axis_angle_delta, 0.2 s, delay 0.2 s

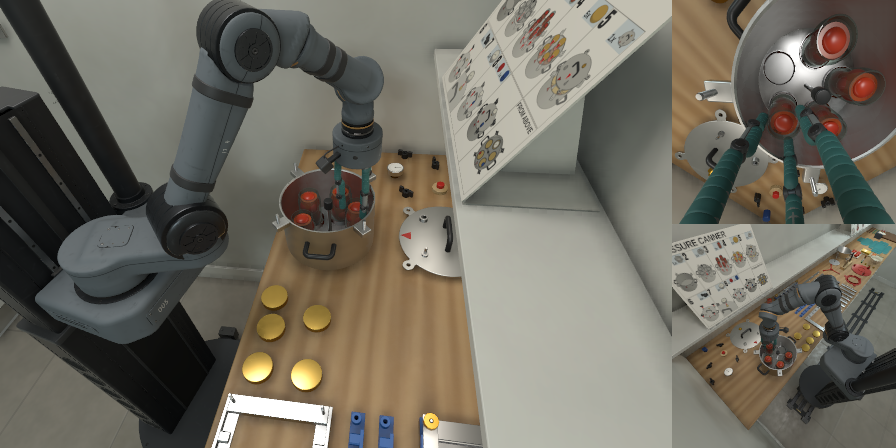R 401 364 119, -1 0 -100, -97 -23 1, 50. Base. Camera 597 -248 712, -27 65 -72, 94 34 -4

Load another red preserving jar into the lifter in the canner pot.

position: 0.0 -0.1 -0.9; gripper: 4.0
base: 0.0 0.0 0.0
